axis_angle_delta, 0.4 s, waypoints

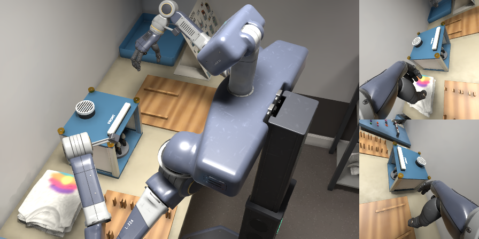R 537 -319 1084, 0 0 -100, 49 87 0, 81, tips 15 -1 124, 24 95 126, 6 95 125, -10 40 66, -22 39 60. L 434 208 1084, 0 0 -100, -78 63 0, 34, tips 15 -22 124, 21 -71 125, 4 -71 125, -12 -72 121, -27 -73 109. Base. Camera -188 720 2055, 34 -61 -72, -87 -48 0

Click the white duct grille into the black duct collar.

right position: -0.2 -0.5 0.0; rotation: -0.74 0.63 -0.23 0.2; gripper: 8.1; index: 0.0 0.0 0.0; middle: 0.0 0.0 0.0; ring: 0.0 0.0 0.0; little: 0.0 0.0 0.0
left position: 0.0 0.0 0.0; gripper: 3.4; thumb: 0.0 0.0 0.0; index: 0.0 0.0 0.0; middle: 0.1 0.0 0.0; little: 0.0 0.0 0.0
base: 0.0 0.0 0.0
